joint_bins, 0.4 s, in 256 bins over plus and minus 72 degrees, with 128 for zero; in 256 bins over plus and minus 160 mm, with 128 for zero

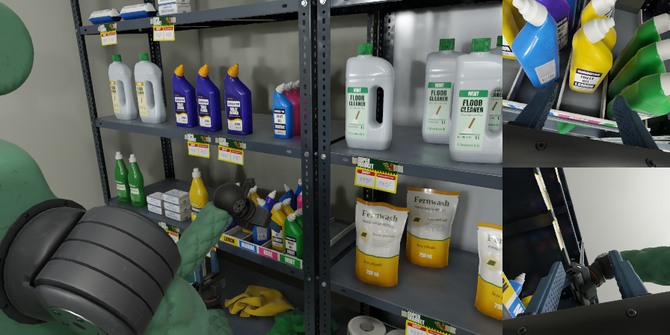R joints 29 1 -47 58 22 102 37, 744 58 -1, 0 0 100, -97 26 0, 55. L joints 28 -8 -30 105 -7 -86 15, 822 -122 104, 72 -19 -67, -26 -97 0, 68. Torso joints 693. Base. Camera -236 -583 642, 86 41 -29, 41 -91 -6

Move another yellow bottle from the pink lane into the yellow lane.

128 128 128 128 128 128 128 128 132 128 130 121 132 138 126 159 128 128 128 128
